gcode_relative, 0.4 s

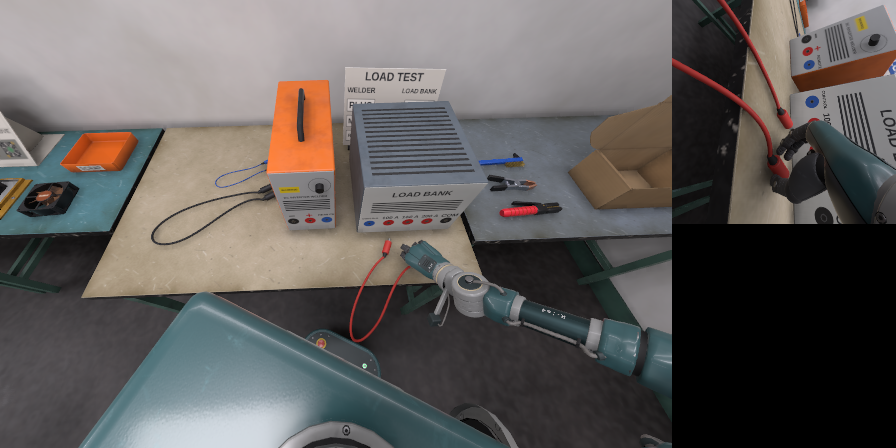R 452 -92 19, 58 -2 -81, 17 98 9, 28, tips 15 25 124, 24 69 125, 7 69 125, -10 40 65, -21 39 59. Base. Head 24 60. Camera 114 23 671, 45 21 -87, 41 -91 0

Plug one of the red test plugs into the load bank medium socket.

G91 G1 X-5.7 Y-1.2 Z-9.1 A-0.1 B0.5 C0.0 S28.1
